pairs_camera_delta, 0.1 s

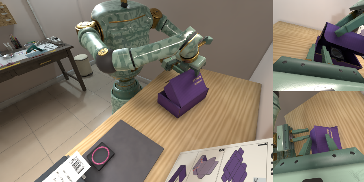R 264 -97 599, 44 34 83, 62 56 -55, 47. L 264 -104 694, 63 64 -43, -76 40 -52, 22. Base. Camera 475, -7 -77 -63

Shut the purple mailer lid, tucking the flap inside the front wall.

R: position x=+0 y=+3 z=+0 rotation rx=-0.3 ry=+0.1 rz=+0.2 grip=-1 | L: position x=+10 y=-10 z=+11 rotation rx=+0.0 ry=-0.5 rz=-0.4 grip=-10 | base forward=+0 left=+0 turn_left=+0.0
